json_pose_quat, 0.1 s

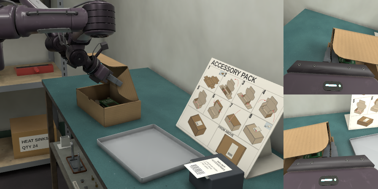R 548 -111 168, 78 -6 -62, -11 -99 -4, 2. L 551 122 170, 79 5 -62, 9 -100 4, 2. Base. Camera -168 -1370 660, 51 78 -35, 84 -54 1
{"right": {"position": [0.548, -0.111, 0.168], "rotation": [0.008, 0.897, -0.058, 0.437], "gripper": 0.002}, "left": {"position": [0.551, 0.122, 0.170], "rotation": [0.003, -0.897, -0.048, -0.438], "gripper": 0.002}, "base": [0.000, 0.000, 0.000]}

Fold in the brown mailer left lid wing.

{"right": {"position": [0.535, -0.110, 0.151], "rotation": [0.003, 0.863, -0.058, 0.501], "gripper": 0.000}, "left": {"position": [0.538, 0.122, 0.151], "rotation": [-0.002, -0.864, -0.046, -0.502], "gripper": 0.000}, "base": [0.000, 0.000, 0.001]}
